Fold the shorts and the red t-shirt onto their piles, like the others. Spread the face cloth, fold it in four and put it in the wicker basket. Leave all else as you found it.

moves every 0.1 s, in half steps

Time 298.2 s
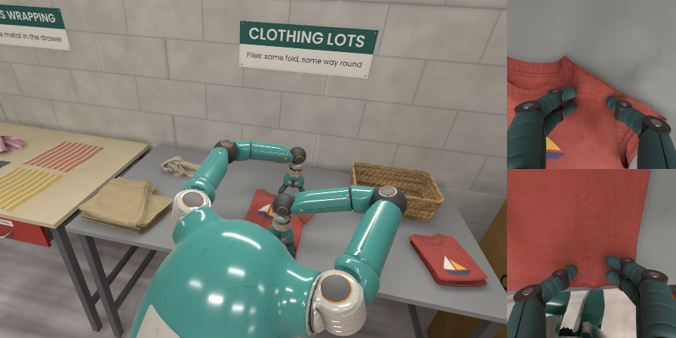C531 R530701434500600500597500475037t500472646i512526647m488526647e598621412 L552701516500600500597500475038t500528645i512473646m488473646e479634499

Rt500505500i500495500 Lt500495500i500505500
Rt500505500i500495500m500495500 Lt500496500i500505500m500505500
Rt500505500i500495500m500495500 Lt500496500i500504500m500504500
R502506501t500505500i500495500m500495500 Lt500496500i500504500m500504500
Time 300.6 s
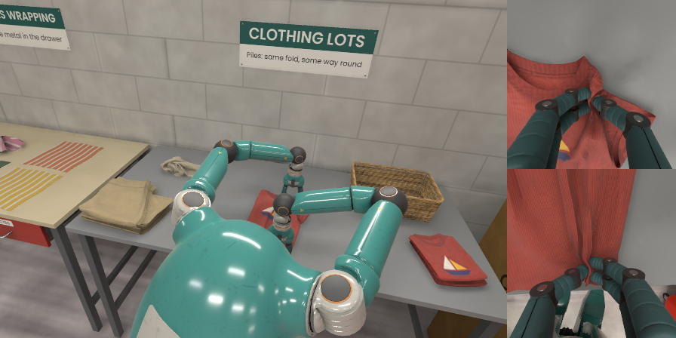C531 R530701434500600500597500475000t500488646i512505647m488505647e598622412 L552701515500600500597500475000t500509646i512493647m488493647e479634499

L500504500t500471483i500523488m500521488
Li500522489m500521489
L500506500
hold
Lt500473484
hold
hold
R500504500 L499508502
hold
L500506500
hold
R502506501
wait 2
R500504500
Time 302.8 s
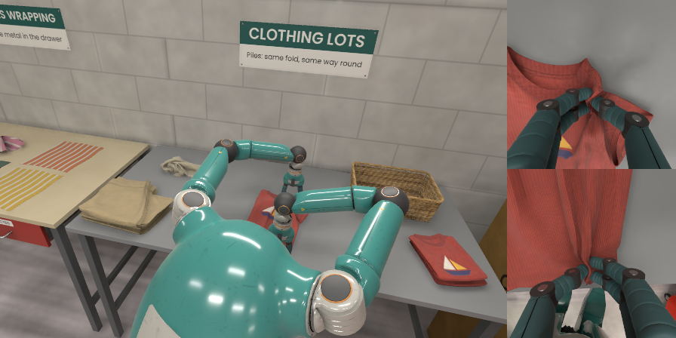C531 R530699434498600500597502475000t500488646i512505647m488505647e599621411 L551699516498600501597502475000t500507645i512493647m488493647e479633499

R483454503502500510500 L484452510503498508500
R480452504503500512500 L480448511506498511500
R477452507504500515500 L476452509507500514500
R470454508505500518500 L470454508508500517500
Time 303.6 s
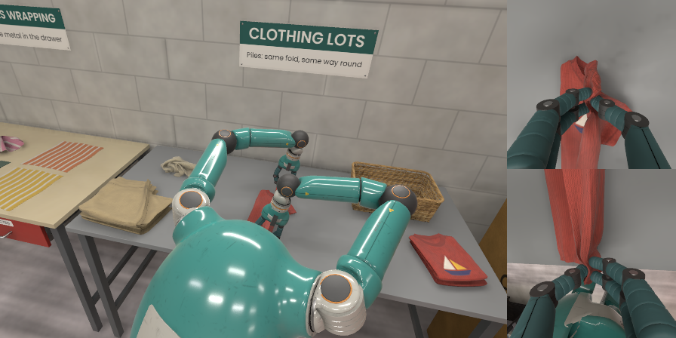C531 R517680437475597506594526476000t500488646i512505646m488505647e601618408 L538680521477597511594525478000t500507645i512493647m488493647e478622498

R457474513506500520500e496504505 L456474511510500518500
R460480510505500518500e493502506 L457478511510500516500
R464484508504500515500e492506507 L465484508507498514500
R471488506503500512500e495506506 L473490505504498511500e493486497
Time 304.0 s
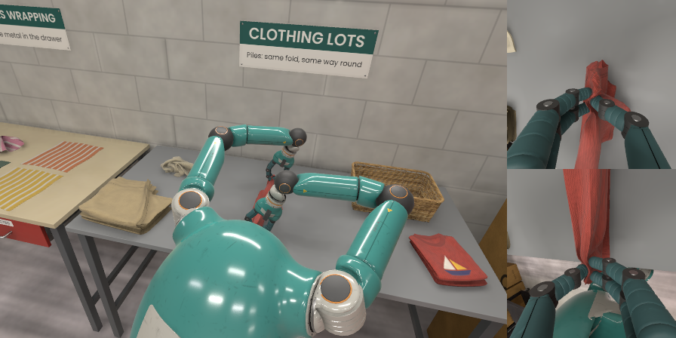C531 R507675439462592510589539477000t500488646i512504646m488504647e600619409 L529675523466592518591537481000t500507645i512493647m488493647e475619497

R480494506500500509500 L480494506503500508500e495482496
R489498504500500504500 L489496504503500503500
R497500501
L500500500
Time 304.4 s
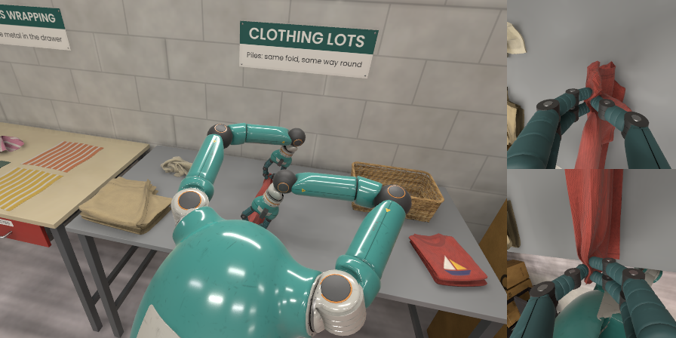C531 R505674440459590510588543477000t500488646i512504646m488504647e599619410 L526674524463591519589541481000t500507645i512493647m488493647e474617497

hold
hold
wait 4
R505508498502500505500 L505508498502500505500
R511518496504500511500 L511516496505498509500e532496493
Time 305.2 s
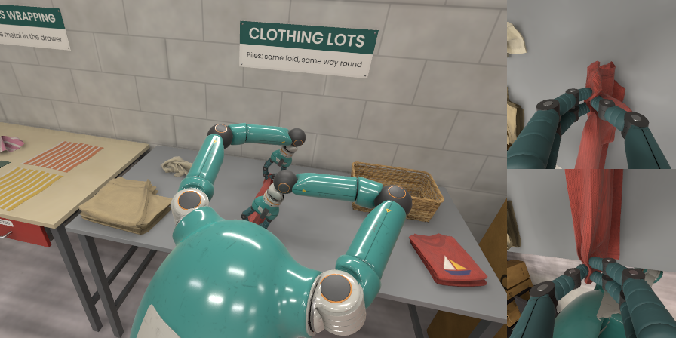C531 R505675440457590511587544478000t500488646i512504646m488504647e601620409 L526675523462590520589542482000t500507645i512493647m488493647e476617497

R518526495503500517500 L518526495509498515500e550496488
R522532495506500520500 L523530493511498518500e558500483
R523534493506500520500 L525534494510498518500e564506481
R524534491504500520500 L525534494509498515500e558514483
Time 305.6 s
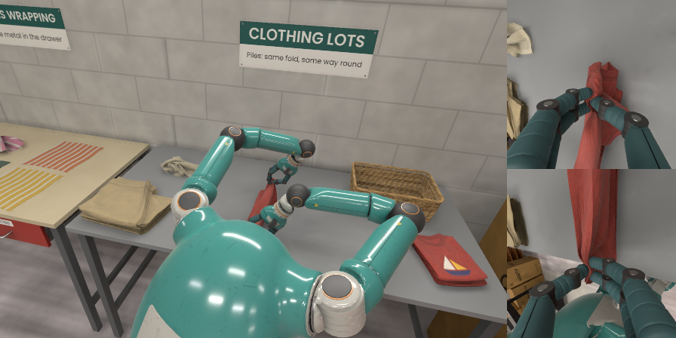C531 R509681439445583514580556480000t500488646i512504646m488504647e610631403 L530681522450583525583554486000t500507645i512493647m488493647e487617493

R525534494504500515500 L524534496508498512500e553522485
R525534494503500512500i500480490 L525534494506498511500
R526534492501500512500 L525534494506498511500
R527530493502500510500 L527530493507498510500e548524478
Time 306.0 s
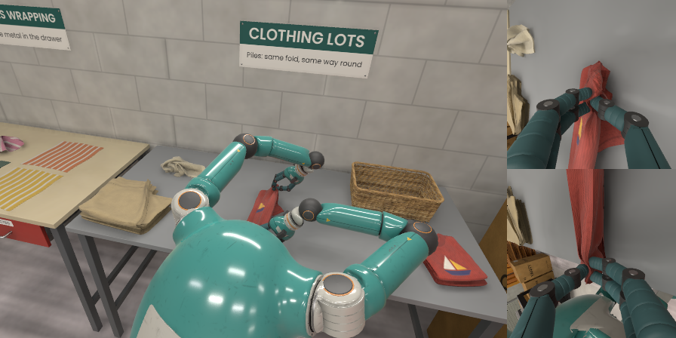C531 R514688438437576516574565481000t500488646i512504646m488504647e618641395 L535688521442577528578562491000t500506645i512493647m488493647e499623490

R528528491502500505500 L530528492e547516475
R530526492 L530524492e540514479
R532522493 L532522493
R535520492 L535520492
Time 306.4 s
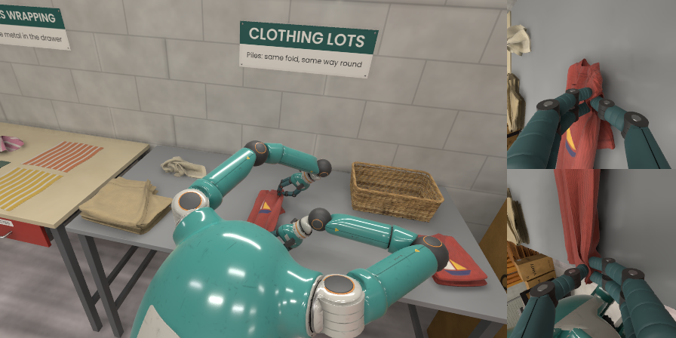C531 R521694436435574517572567481000t500488646i512504646m488504647e623646388 L542694519440575529577564492000t500506645i512493647m488493647e508627485

R535516490 L537516491
R535514490 L535514490
R532510493 L532510493
R527506493 L527508493
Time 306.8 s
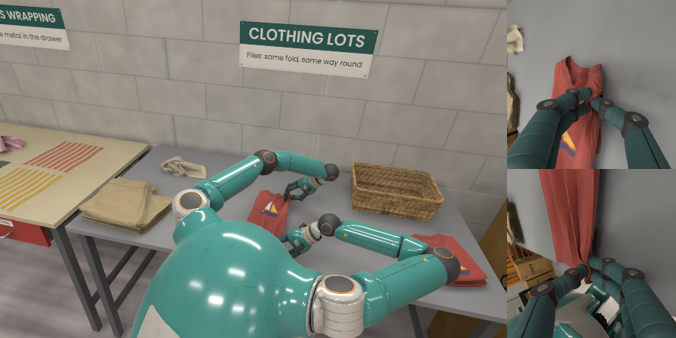C531 R529697434435574517572567481000t500488646i512504646m488504647e626647380 L550697517441575528577564492000t500506645i512493647m488493647e516633479

R522504495 L522504495
R515502496e505494485 L515502496
R507502499e503490493 L507500499
R503502499e502498496
